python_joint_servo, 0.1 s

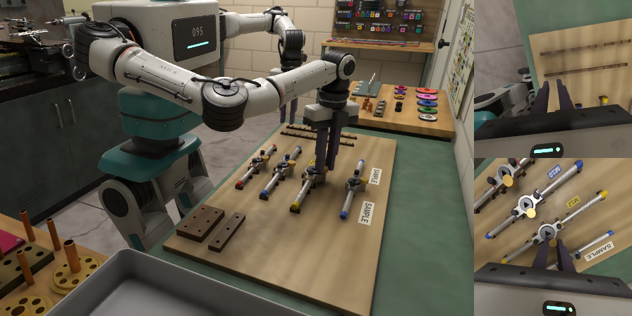R joints 73 1 -71 68 -113 100 104, 506 24 64, 0 0 -100, 67 74 0, 20. L joints 93 73 -100 135 -94 84 -27, 315 277 77, 0 0 -100, 100 2 0, 21. Torso joints 360. Base. Camera 656 -789 483, -40 80 -45, 89 45 0
right.servo_j([1.275, 0.021, -1.245, 1.182, -1.972, 1.741, 1.809])
right.gripper.move(0.020)
left.servo_j([1.627, 1.277, -1.749, 2.363, -1.648, 1.472, -0.464])
left.gripper.move(0.021)
torso.move(0.360)
base.move(0.000, 0.000, 0.000)

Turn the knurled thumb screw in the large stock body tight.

right.servo_j([1.248, 0.010, -1.201, 1.180, -2.016, 1.768, 2.312])
right.gripper.move(0.000)
